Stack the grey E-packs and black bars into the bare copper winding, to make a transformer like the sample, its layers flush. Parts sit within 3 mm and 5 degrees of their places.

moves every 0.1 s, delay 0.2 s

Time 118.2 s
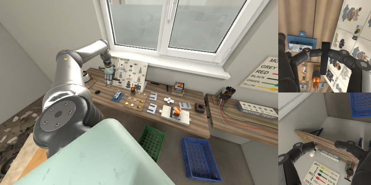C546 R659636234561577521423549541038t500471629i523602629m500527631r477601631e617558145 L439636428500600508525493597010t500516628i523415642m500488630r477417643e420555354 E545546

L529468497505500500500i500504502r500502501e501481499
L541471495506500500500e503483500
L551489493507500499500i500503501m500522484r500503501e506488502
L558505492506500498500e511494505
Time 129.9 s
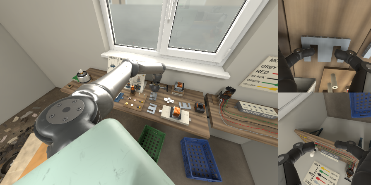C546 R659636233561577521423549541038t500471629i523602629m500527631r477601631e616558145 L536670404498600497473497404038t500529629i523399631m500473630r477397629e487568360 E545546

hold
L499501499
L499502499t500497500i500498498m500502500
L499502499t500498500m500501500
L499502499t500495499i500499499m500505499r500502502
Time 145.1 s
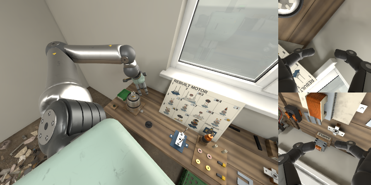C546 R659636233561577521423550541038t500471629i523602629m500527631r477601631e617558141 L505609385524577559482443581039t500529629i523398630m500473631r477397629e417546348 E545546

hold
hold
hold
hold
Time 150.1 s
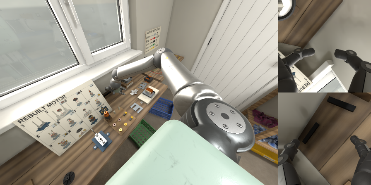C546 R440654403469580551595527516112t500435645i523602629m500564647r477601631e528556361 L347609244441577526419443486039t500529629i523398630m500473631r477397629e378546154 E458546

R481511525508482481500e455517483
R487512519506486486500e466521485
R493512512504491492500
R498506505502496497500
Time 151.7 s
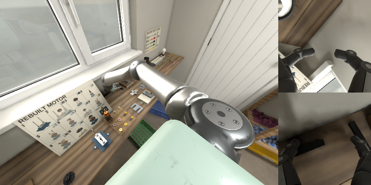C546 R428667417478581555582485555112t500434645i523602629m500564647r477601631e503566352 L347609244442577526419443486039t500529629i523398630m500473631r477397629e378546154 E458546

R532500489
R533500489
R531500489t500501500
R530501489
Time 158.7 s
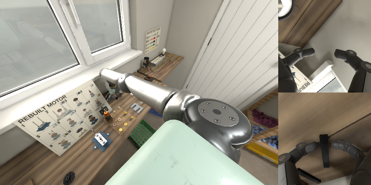C546 R446674398502600501409502459026t500477628i523602629m500521631r477602629e488577340 L347609244442577526419443486039t500529629i523398630m500473631r477397629e378546154 E458546

R503502499t500505500m500495500
R503502498t500504500m500495500
R503502498t500503500m500496501
Rt500503500m500496501
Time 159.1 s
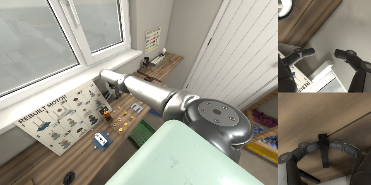C546 R445674399502600501409502459018t500481629i523603629m500516630r477603629e487578340 L347609244441577526419443486039t500529629i523398630m500473631r477397629e378546154 E458546

R503502498500500500500t500498500m500500501
Rt500504497i500497503m500492496r500497503
Rt500509494i500495505m500484490r500494505
R504502498t500514492i500494505m500479486
Ri500494505r500494505
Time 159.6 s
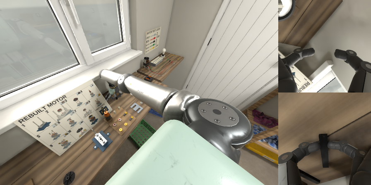C546 R445674399501600501409502459013t500482628i523603629m500513630r477603629e487578340 L347609244442577526419443486039t500529629i523398630m500473631r477397629e378546154 E458546

Rt500515492i500494505m500479486r500494505
R503495498500500499500i500494505m500478486r500494505e502495503
R504488498t500514492r500494505e508485511
R509484498501500499500i500494505r500494505e521478521
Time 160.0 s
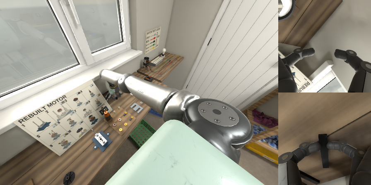C546 R445674399500600500409500459011t500484628i523601630m500512629r477601630e488578340 L347609244442577526419443486039t500529629i523398630m500473631r477397629e378546154 E458546

R512480499503500501500i500494505m500477484r500493505e537477529
R515481500506500503500i500493505r500493505
R517486501509499506500r500493504
R518491501510499507500r500493504
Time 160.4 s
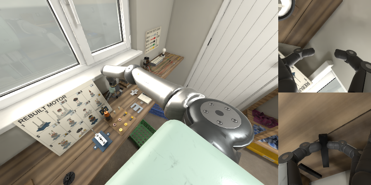C546 R447669398500600502409501459010t500484628i523594636m500512630r477594636e499569349 L348609244442577526419443486039t500529629i523398630m500473631r477397629e378546154 E458546

R518492501510500508500i500497502r500494504
R523492502512499508500i500497502r500493504
R533490503517497509500
R541489502519495509500r500498501
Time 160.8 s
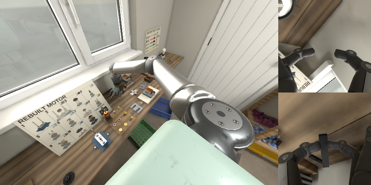C546 R454664399491598517409498459010t500484628i523589640m500512630r477585642e524564360 L347609244441577526419443486039t500529629i523398630m500473631r477397629e378546154 E458546

R551487500520492505500r500499500
R555486498520489500500
R557487495516488495500
R556487493511488491500r500498501
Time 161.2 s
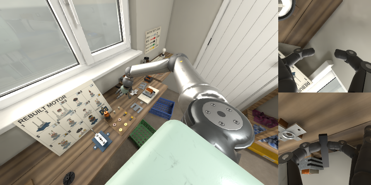C546 R471659401478588541412500452010t500484628i523586642m500512630r477581644e555562360 L347609244441577526419443486039t500529629i523398630m500473631r477397629e378546154 E458546

R555487491504488487500
R555487488497489484500
R553485485490490484500
R552486483482491485500
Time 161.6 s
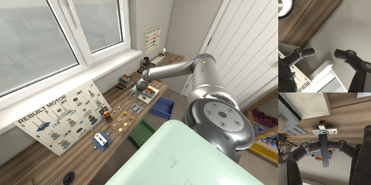C546 R496653399480583552424520439010t500484628i523586642m500512630r477579645e579560353 L347609244441577526419443486039t500529629i523398630m500473631r477397629e377546154 E458546

R547494483476494488500
R542503483473498491500
R532508486474500493500e492496505
R523511489479501495500e487496508
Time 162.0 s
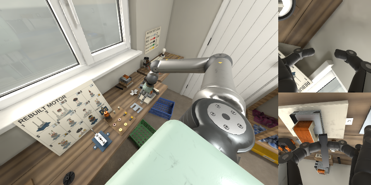C546 R518649392492595529438518424010t500484628i523586642m500512630r477579645e590557347 L347609244441577526419443486039t500529629i523398630m500473631r477397629e377546154 E458546

R513515493488501497500
R507516496
R502510498
R501502499
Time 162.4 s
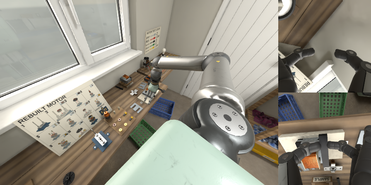C546 R529655387499600500438500421010t500484628i523586642m500512630r477578645e587556348 L347609244441577526419443486039t500529629i523398630m500473631r477397629e377546154 E458546

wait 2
R500499499
hold
R499499499
R498499500
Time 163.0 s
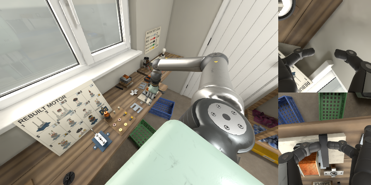C546 R530658386500600499438500421010t500484628i523586642m500512630r477578645e586557349 L347609244441577526419443486039t500529629i523398630m500473631r477397629e377546154 E458546

hold
hold
R500499499
hold
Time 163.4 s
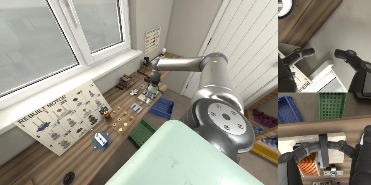C546 R529658387500600499438499421010t500484628i523586642m500512630r477578645e586557349 L347609244441577526419443486039t500529629i523398630m500473631r477397629e377546154 E458546

R500500500501499501500t500513493m500477483r500499500
R499504504502498502500
R499507507502498502500
R499507508
R499505507
R499504505
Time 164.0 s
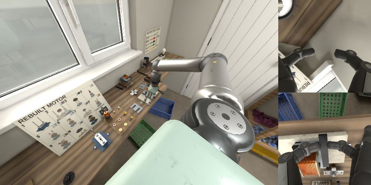C546 R529660389498600501440500420010t500484628i523586642m500512630r477577645e586558349 L347609244441577526419443486039t500529629i523398630m500473631r477397629e377546154 E458546

R500503503
R501502501
R501501500t500509495m500484489
Rt500502499m500496498
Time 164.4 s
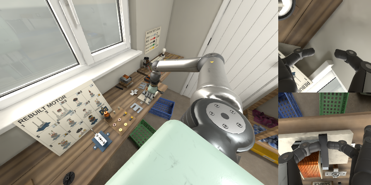C546 R528662391498600501440500420010t500484628i523586642m500512630r477577645e584558350 L347609244441577526419443486039t500529629i523398630m500473631r477397629e377546154 E458546

Rt500499500m500500501
Rm500501500
Rt500499500
Rt500499500m500501499
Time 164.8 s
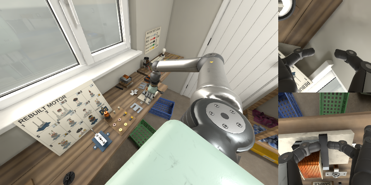C546 R528662392498600502440500420012t500483628i523586642m500513630r477577645e584558351 L347609244441577526419443486039t500529629i523398630m500473631r477397629e377546154 E458546

Rt500496500m500503500
Rt500494501i500507495m500506500r500510495
Rt500494501i500511492r500516491
Rt500495501i500512491m500503500r500518489
R502498498i500509493r500515490
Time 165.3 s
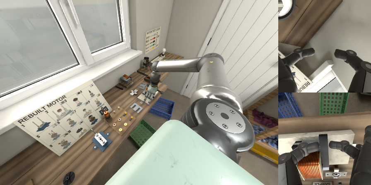C546 R528663392498600502440500420020t500480628i523589640m500517630r477582643e584558351 L347609244441577526419443486039t500529629i523398630m500473631r477397629e377546154 E458546

R506494493499500499500i500507494r500510493
R510491487499500498500t500500501r500506495
R510493481t500503500r500503497
R507499477t500503500
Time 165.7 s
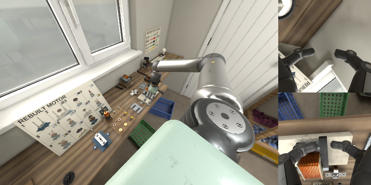C546 R530661389499600501440500420026t500476629i523600631m500519630r477600631e585558350 L347609244441577526419443486039t500529629i523398630m500473631r477397629e377546154 E458546

R504506482
R500509491r500503498
R494506501
R490502506r500504496
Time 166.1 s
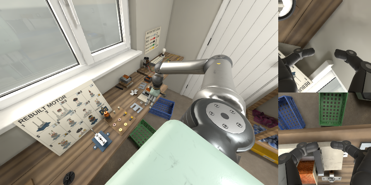C546 R532661382499600501440500420023t500478629i523602629m500519630r477599633e590558347 L347609244441577526419443486039t500529629i523398630m500473631r477397629e377546154 E458546

R489499508r500502498
R489498507
R491499506
R492499505
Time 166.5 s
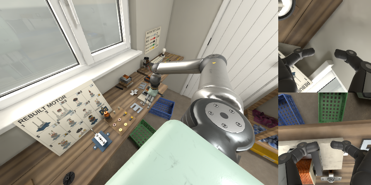C546 R529663384500600501440500420023t500479629i523602629m500519630r477602630e586559349 L347609244441577526419443486039t500529629i523398630m500473631r477397629e377546154 E458546

hold
hold
hold
hold
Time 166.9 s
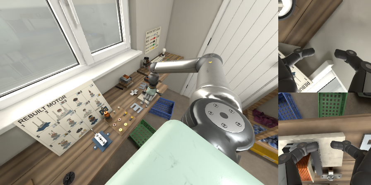C546 R526663386500600501440500420023t500479629i523602629m500519630r477602629e583559351 L347609244441577526419443486039t500529629i523398630m500473631r477397629e377546154 E458546

hold
R501499500
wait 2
R503489496t500499500m500501500
R505480492500499500500t500496500m500505500
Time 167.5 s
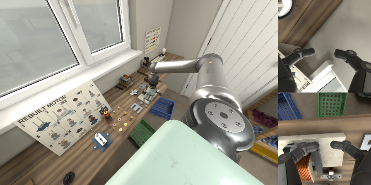C546 R526663387500600501440500420023t500479629i523602629m500519630r477602629e583559351 L347609244441577526419443486039t500529629i523398630m500473631r477397629e377546154 E458546

R499478491503493500500t500493500m500508500
R491481491506486500500
R485485491509479500500e502494499 Le500499501
R481490489511474499500
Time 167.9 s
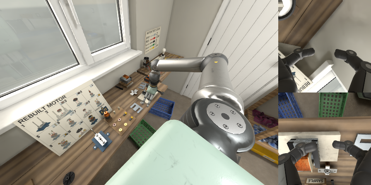C546 R525656384499600504446503416032t500475629i523602629m500524630r477602629e586557349 L347609244441577526419443486039t500529629i523398630m500473631r477397629e377546154 E458546

R478499488510471499500
R478507487508470498500
R479510487505471497500
R478511487502470496500
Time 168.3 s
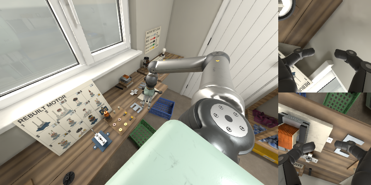C546 R517653380496598517483517403038t500472629i523602629m500527630r477602629e587556349 L347608244441577526419443486039t500529629i523398630m500473631r477397629e377545154 E458546

R477511488500470495500
R477510489498470495500
R478511488496470495500
R479511489494471495500e470498512
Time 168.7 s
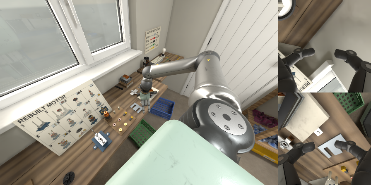C546 R507658375494598518529519406038t500472629i523602629m500527630r477602629e579556353 L347608244441577526419443486039t500529629i523398630m500473631r477397629e377545154 E458546

R480510490492473494500
R481509492492477495500
R487512493493484496500
R494512496496491498500
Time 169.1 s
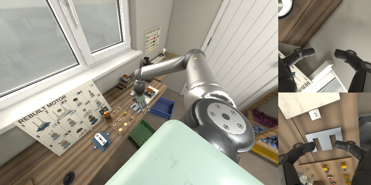C546 R498663370497600506567506426038t500472629i523602629m500527630r477602629e567556358 L347609244441577526419443486039t500529629i523398630m500473631r477397629e377545154 E458546

R499507498499496500500
hold
R501499500500500500500
hold
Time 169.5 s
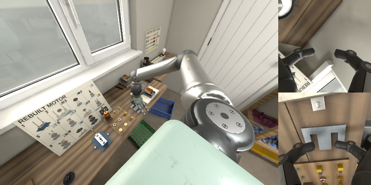C546 R495668368500600501576501435038t500472629i523602629m500527630r477602629e559558360 L347609244441577526419443486039t500529629i523398630m500473631r477397629e378545154 E458546

hold
R501503499501499501500
R501506500502499502500
R502509500
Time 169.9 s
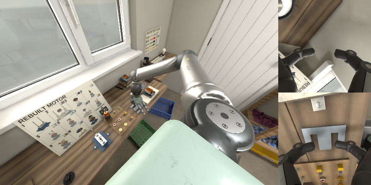C546 R495668369500600501576501435038t500472629i523602629m500527630r477602629e559558360 L347609244441577526419443486039t500529629i523398630m500473631r477397629e378545154 E458546

R501510500
R500507499
R500502499
hold
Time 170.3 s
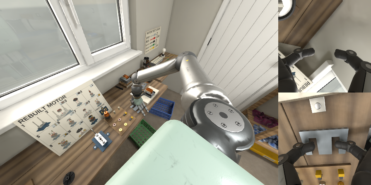C546 R495672369498600502576503435038t500472629i523602629m500527630r477602629e559560360 L347609244441577526419443486039t500529629i523398630m500473631r477397629e377545154 E458546

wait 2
R501501500
R501502500t500503500m500497500
R501503499m500497500
Rt500506498i500496503m500492497r500496504
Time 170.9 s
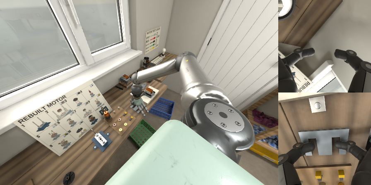C546 R495672369498600502576503435038t500472629i523602629m500527630r477602629e559560360 L347609244441577526419443486039t500529629i523398630m500473631r477397629e378545154 E458546

R501502500t500510497i500494505m500487495r500494505
R501502500t500509497i500494505r500494505
R501502499i500494505m500492497r500494505
R501503499t500505499i500494505m500494499r500494505
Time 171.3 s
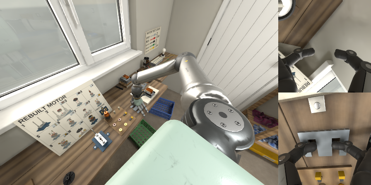C546 R495673369498600502576503435027t500476627i523599632m500521628r477600632e559561360 L347609244441577526419443486039t500529629i523398630m500473631r477397629e378545154 E458546

Rt500503499i500493505m500496499
Rt500507498m500490497r500493505
R501504500t500511495m500483492
R500505501t500513494i500493504m500481491
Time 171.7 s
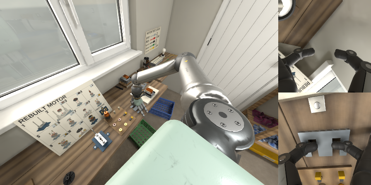C546 R495673369498600502576502436026t500477628i523596635m500521628r477597634e558561360 L347609244441577526419443486039t500529629i523398630m500473631r477397629e377545155 E458546

Rt500514494m500479490r500493505
R500504501
hold
R500504501t500514493i500493504
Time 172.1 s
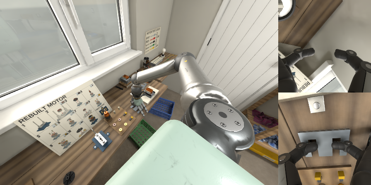C546 R495673369499600502576502435026t500478628i523594636m500521629r477596635e558561361 L347609244441577526419443486039t500529629i523398630m500473631r477397629e377545155 E458546

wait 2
R500493500
R500485501
R501478506504500503500i500494504m500479488r500493504
R505474511507499503500i500495503r500495503
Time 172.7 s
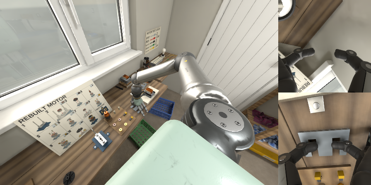C546 R495672369499600501576502435026t500478629i523591637m500521630r477593637e558560360 L347609244442577526419443486039t500529629i523398630m500473631r477397629e377545155 E458546

R508469522513499505500i500495503m500479487r500495503
R512467533517499506500i500495503r500495503
R515466539517499505500i500495503r500496502
R518465542516500503500
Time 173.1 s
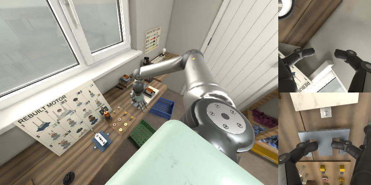C546 R497662375494599513576513437025t500478629i523584641m500521630r477586641e567557358 L347609244441577526419443486039t500529629i523398630m500473631r477397629e378545154 E458546

R522467542512500501500i500496502
R527470542508500499500r500498501
R532476542502500497500e511493494
R536481542496500495500
